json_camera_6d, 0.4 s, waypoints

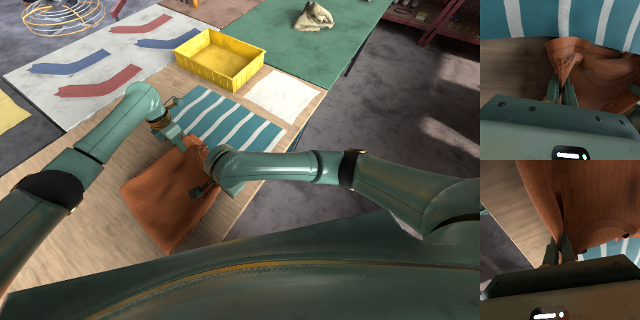R -55 75 578, -13 30 94, -73 -67 11, 7. L -208 -45 650, 22 57 79, 71 47 -53, 8. Base. Camera 1390, 0 -49 -87
{"right": {"position": [-0.055, 0.075, 0.578], "rotation": [-0.665, 0.679, -0.310, -0.734, -0.670, 0.108], "gripper": 0.007}, "left": {"position": [-0.208, -0.045, 0.650], "rotation": [0.672, -0.678, 0.299, 0.707, 0.465, -0.532], "gripper": 0.008}, "base": [0.000, 0.000, 0.000]}

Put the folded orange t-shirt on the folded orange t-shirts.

{"right": {"position": [-0.053, 0.056, 0.550], "rotation": [-0.635, 0.740, -0.222, -0.772, -0.622, 0.132], "gripper": 0.005}, "left": {"position": [-0.208, -0.062, 0.622], "rotation": [0.635, -0.741, 0.217, 0.728, 0.480, -0.490], "gripper": 0.006}, "base": [0.000, 0.000, 0.000]}
